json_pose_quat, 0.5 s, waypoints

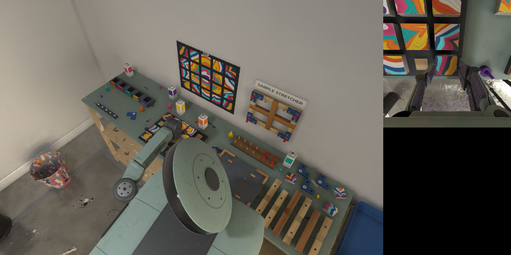R 469 344 54, 0 0 -100, -13 -99 0, 52. Base. Camera -84 -145 1162, 52 36 -77, 53 -85 -4
{"arm": {"position": [0.469, 0.344, 0.054], "rotation": [0.001, 0.998, -0.067, 0.000], "gripper": 0.052}, "base": [0.000, 0.000, 0.000]}

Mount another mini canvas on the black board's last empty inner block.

{"arm": {"position": [0.520, 0.281, 0.084], "rotation": [0.000, 0.998, -0.070, 0.000], "gripper": 0.058}}
